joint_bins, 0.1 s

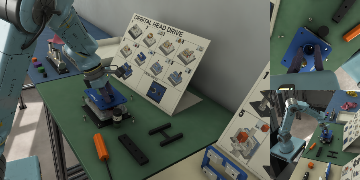R joints 5 19 53 121 -69 65 -84, 432 195 89, 35 -24 -90, -56 -83 0, 31. Torso joints 423. Base. Camera 221 -458 542, 36 77 -52, 92 -40 5

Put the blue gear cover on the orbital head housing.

127 129 127 129 126 127 131 0 128 128 128 128
